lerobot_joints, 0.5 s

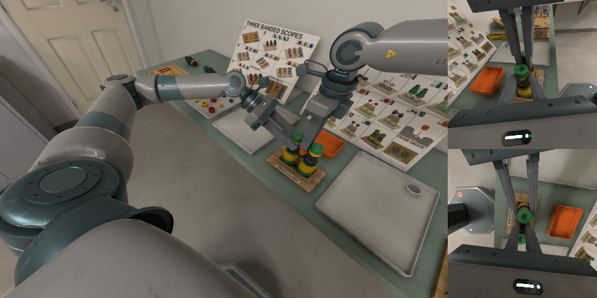R joints 112 6 -105 93 -68 77 3, 552 76 121, 0 0 -100, 98 -19 0, 15. L joints 70 58 -73 115 118 -44 136, 558 111 101, 9 -86 -49, -99 -11 0, 33. Torso joints 552. Base. Camera 118 50 495, 53 41 -74, 61 -79 0
{"right_j1.pos": 112.4, "right_j2.pos": 5.7, "right_j3.pos": -104.6, "right_j4.pos": 92.9, "right_j5.pos": -68.1, "right_j6.pos": 77.3, "right_j7.pos": 3.0, "right_grip.pos": 12, "left_j1.pos": 70.2, "left_j2.pos": 58.4, "left_j3.pos": -72.8, "left_j4.pos": 115.0, "left_j5.pos": 118.1, "left_j6.pos": -44.0, "left_j7.pos": 135.8, "left_grip.pos": 26, "t1.pos": 551.9, "forward.pos": 0.0, "left.pos": 0.0, "turn_left.pos": 0.0}

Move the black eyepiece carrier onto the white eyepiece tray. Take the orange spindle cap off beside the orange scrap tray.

{"right_j1.pos": 113.2, "right_j2.pos": 5.8, "right_j3.pos": -103.7, "right_j4.pos": 92.0, "right_j5.pos": -66.9, "right_j6.pos": 78.6, "right_j7.pos": 2.3, "right_grip.pos": 0, "left_j1.pos": 68.7, "left_j2.pos": 58.2, "left_j3.pos": -73.0, "left_j4.pos": 114.4, "left_j5.pos": 117.7, "left_j6.pos": -43.4, "left_j7.pos": 134.3, "left_grip.pos": 0, "t1.pos": 551.6, "forward.pos": -0.1, "left.pos": 0.1, "turn_left.pos": 0.0}
